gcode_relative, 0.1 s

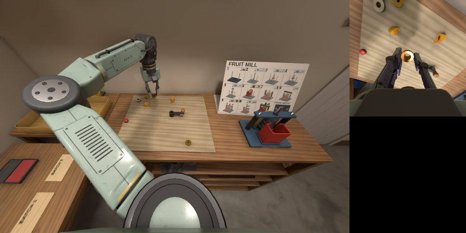R 770 121 930, 0 0 -100, 41 -91 0, 29. Base. Head 0 49. Camera 234 0 1337, 66 0 -75, 0 -100 0

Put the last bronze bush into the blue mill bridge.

G91 G1 X-6.2 Y-22.5 Z4.0 A0.2 B0.0 C-3.0 S19.6
